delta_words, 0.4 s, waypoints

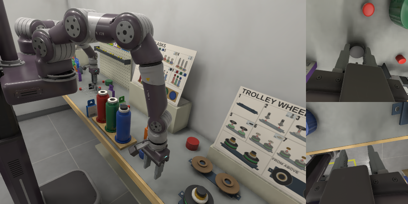R 52 518 444, -1 100 0, 67 1 -74, 50. L -462 572 1398, 0 100 -1, 67 -1 -75, 34. Base. Camera 598, 5 46 89, 99 -10 0

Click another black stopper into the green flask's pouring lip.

R right 0 L right 4 up 27 near 8 tipaway 0 close 9 B500500500
